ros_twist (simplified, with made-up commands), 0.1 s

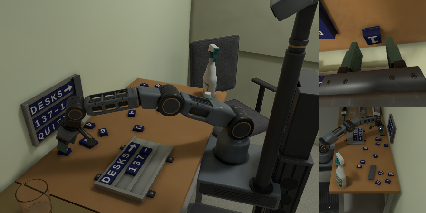R 699 267 47, 39 1 -92, -1 100 1, 48. Base. Camera 111 970 690, 24 -84 -49, -96 -27 0

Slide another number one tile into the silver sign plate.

twist: {linear: {x: 0.010, y: 0.000, z: -0.015}, angular: {x: 0.00, y: 0.00, z: 0.00}}
gripper: {position: 0.048}
cmd_vel: {linear: {x: 0.000, y: 0.000}, angular: {z: 0.00}}
